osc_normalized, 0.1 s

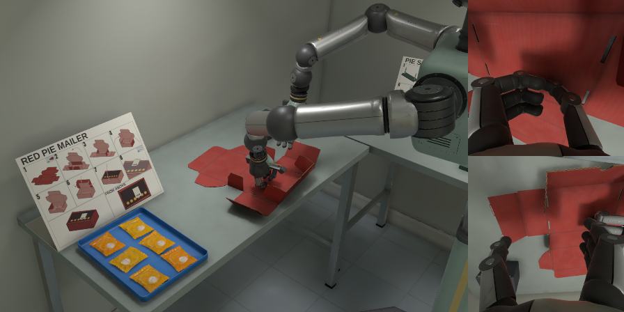R 570 -118 137, -1 7 -100, 0 100 7, 120, tips 0 -70 145, 23 68 147, 0 68 147, -23 68 147. L 589 49 14, 1 -36 -93, 0 93 -36, 0, tips 0 -3 142, 23 -11 108, 0 -11 108, -23 -11 108. Base. Camera -124 1383 1051, 46 -72 -52, -84 -55 2

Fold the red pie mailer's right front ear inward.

[0.035, 0.006, -0.006, -0.006, -0.002, 0.001, -0.81, 0.000, 0.008, 0.001, 0.000, 0.000, 0.000, 0.000, 0.000, 0.000, 0.000, 0.000, 0.000, 0.000, 0.000, 0.000, 0.000, 0.000, 0.000, 0.54, 0.000, 0.000, 0.000, 0.000, 0.000, 0.000, 0.000, 0.000, 0.000, 0.000, 0.000, 0.000, 0.000, 0.000, 0.000]
